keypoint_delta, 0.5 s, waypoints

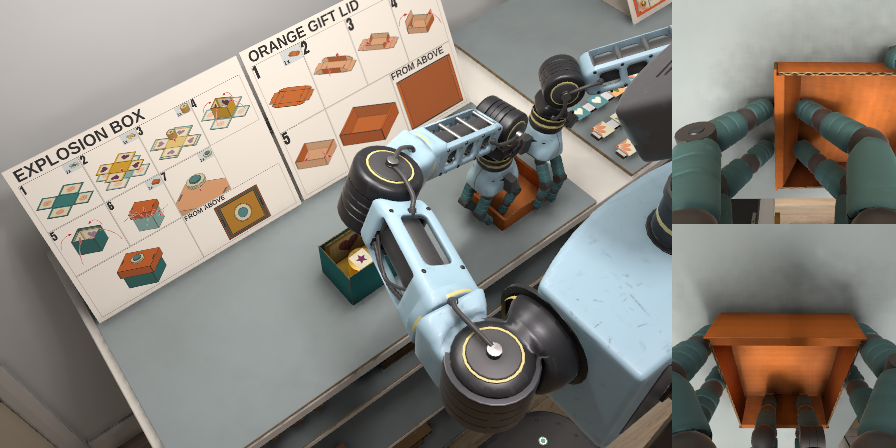R 270 999 826, -16 98 -12, 60 0 -80, 91, tips 18 -52 131, 19 55 132, -19 53 132, -19 -53 131. L 199 1001 770, 3 100 2, 80 -3 60, 15, tips 19 16 132, 19 -16 131, -19 -16 131, -19 16 131. Base. Camera 1870, -6 80 60, 100 8 0

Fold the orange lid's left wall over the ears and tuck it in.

R500500500509499489492499512t500516501i500474501m500474501r500525500 L500501502483501486507499504t500491495i500516494m500514494r500485494 B500500500
